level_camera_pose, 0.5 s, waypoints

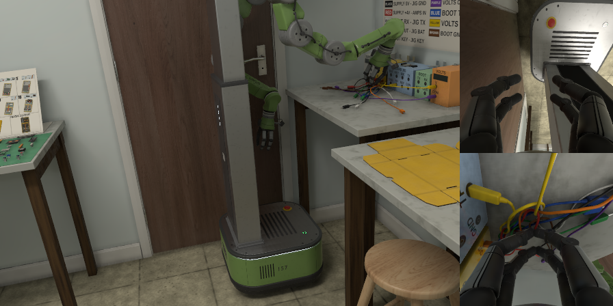R 598 405 1834, -23 90 37, -85 0 -53, 0, tips 18 -9 146, 18 2 144, -18 4 147, -18 -5 147. L 96 705 1959, -24 97 -5, 19 0 -98, 50, tips 18 33 146, 18 -33 146, -18 -33 146, -18 33 146. Base. Camera 1305, -4 35 94, 99 10 0
R649601708477590537415500447000t500500500i500500500m500500500r500500500 L524676740476597495519500402050t500500500i500500500m500500500r500500500 B500500500

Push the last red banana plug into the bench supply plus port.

R647602718482592534411500455000t501528482i500465473m500459468r500540469
